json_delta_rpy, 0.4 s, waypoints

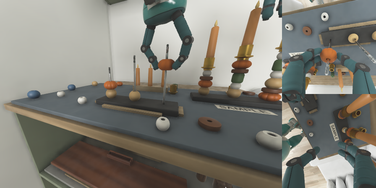R 387 -297 253, 1 -1 -100, 75 -66 1, 46, tips 0 -32 146, 12 31 147, -12 31 147. L 434 -88 143, 13 -18 -98, 59 81 -7, 37, tips 0 27 145, 12 -26 146, -12 -27 147. Base. Head -4 16. Camera 185 -7 132, 96 -7 -27, -7 -100 0

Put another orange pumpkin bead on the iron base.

{"right": {"position": {"x": -0.1, "y": -0.1, "z": -0.1}, "thumb": {"thumb_x": 0.0, "thumb_y": -0.6, "thumb_z": 0.0}, "index": {"index_x": 0.0, "index_y": 0.2, "index_z": 0.0}, "middle": {"middle_x": 0.0, "middle_y": -0.2, "middle_z": 0.0}}, "left": {"position": {"x": -0.4, "y": 0.5, "z": -74.4}, "rotation": {"roll": -2.5, "pitch": -1.1, "yaw": -0.2}, "grip": 0.18, "thumb": {"thumb_x": 0.0, "thumb_y": -5.8, "thumb_z": -1.6}, "index": {"index_x": 0.0, "index_y": 4.9, "index_z": -1.0}, "middle": {"middle_x": 0.0, "middle_y": 5.5, "middle_z": -0.9}}, "base": {"forward": -0.1, "left": 0.3, "turn_left": 0.0}}
